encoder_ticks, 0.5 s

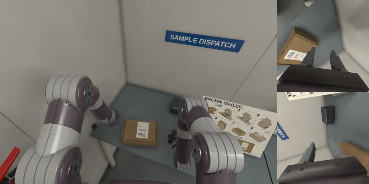R joints -3 43 47 116 5 -100 -88, 455 -189 180, 96 -4 -28, -28 1 -96, 52. L joints -3 18 33 112 0 -14 -60, 486 166 208, 52 -3 -85, 76 46 45, 50. Torso joints 777. Base. Camera 25 3 877, 72 3 -70, 4 -100 0
2016,2537,2582,3368,2107,914,1050,52,2013,2248,2424,3318,2052,1888,1365,50,777,0,0,2048

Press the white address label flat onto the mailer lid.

done
